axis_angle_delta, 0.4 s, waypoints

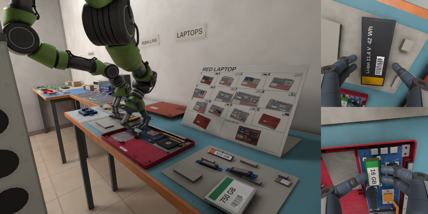R 313 28 811, 1 0 -100, 100 0 1, 26, tips 0 -23 129, 12 21 131, -12 21 131. L 372 240 843, -2 -1 -100, 98 19 -2, 79, tips 0 49 146, 12 -47 147, -12 -48 147. Base. Camera -71 -600 1089, 62 75 -24, 76 -65 -5

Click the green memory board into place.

right position: 0.0 0.0 1.2; gripper: 2.6; thumb: 0.0 0.0 0.0; index: 0.0 0.0 0.0; middle: 0.0 0.0 0.0
left position: 0.0 0.0 0.0; gripper: 8.0; thumb: 0.0 0.0 0.0; index: 0.0 0.0 0.0; middle: 0.0 0.0 0.0
base: 0.0 0.0 0.0
